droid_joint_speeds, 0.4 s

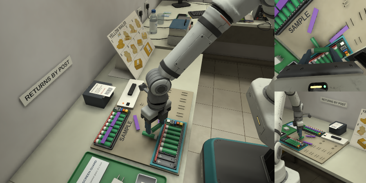R joints -24 40 100 1 39 61, 573 225 828, 2 2 -100, -61 -79 -3, 64. Torso joints 456. Base. Camera 515 664 1408, 20 -72 -66, -97 -23 -5

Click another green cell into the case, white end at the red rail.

[-0.37, -0.06, 0.12, -0.20, -0.14, 2.23, 0.50, 0.000, 0.000, 0.000, 0.000]
